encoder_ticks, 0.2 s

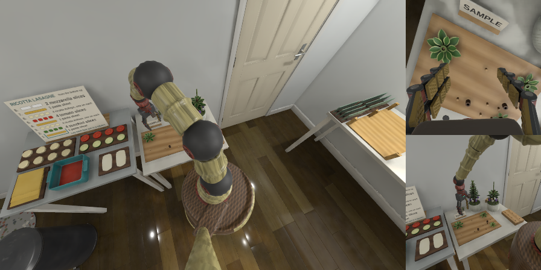R joints 15 20 41 75 0 44 -6, 623 -163 148, 0 -1 -100, -15 -99 1, 84. Torso joints 243. Base. Camera 15 133 959, 27 -43 -86, -84 -54 0
2222,2277,2513,2899,2043,2549,1977,84,243,0,0,2048

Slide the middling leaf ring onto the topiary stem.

2182,2322,2520,2873,2047,2518,2008,84,243,0,0,2048
